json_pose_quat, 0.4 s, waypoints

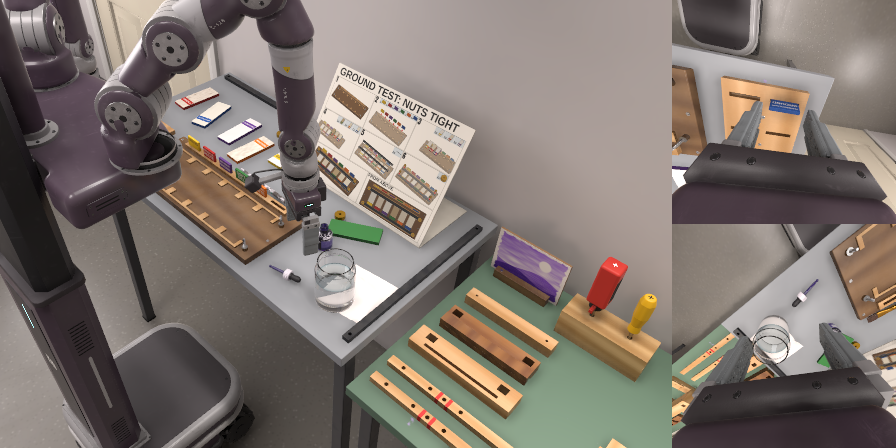R 239 -408 1004, 0 0 -100, 42 91 0, 94. L 223 395 891, -1 0 -100, -1 100 0, 59. Base. Camera -353 -1056 1828, 54 50 -68, 70 -72 2
{"right": {"position": [0.239, -0.408, 1.004], "rotation": [0.002, 0.217, 0.976, 0.002], "gripper": 0.094}, "left": {"position": [0.223, 0.395, 0.891], "rotation": [0.003, 0.003, -1.000, 0.001], "gripper": 0.059}, "base": [0.000, 0.000, 0.000]}

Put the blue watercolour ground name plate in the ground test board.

{"right": {"position": [0.239, -0.407, 1.004], "rotation": [0.001, 0.217, 0.976, 0.002]}, "left": {"position": [0.227, 0.397, 0.858], "rotation": [0.000, 0.007, -1.000, 0.003]}, "base": [0.000, 0.000, -0.001]}
